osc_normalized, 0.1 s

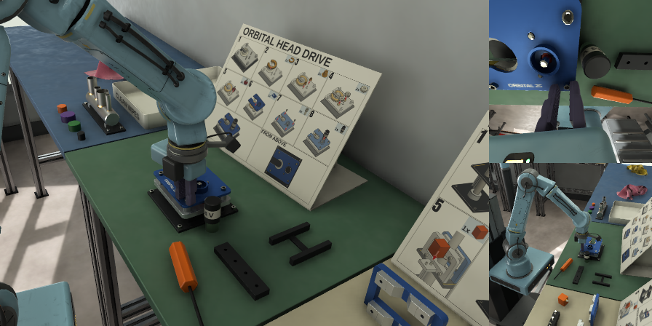R 410 171 68, 1 0 -100, 42 -91 1, 16. Base. Camera 221 -458 542, 36 77 -52, 92 -40 5

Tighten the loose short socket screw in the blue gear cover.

[0.007, -0.003, 0.015, -0.016, 0.001, 0.238, 0.55, 0.000, 0.000, 0.000]
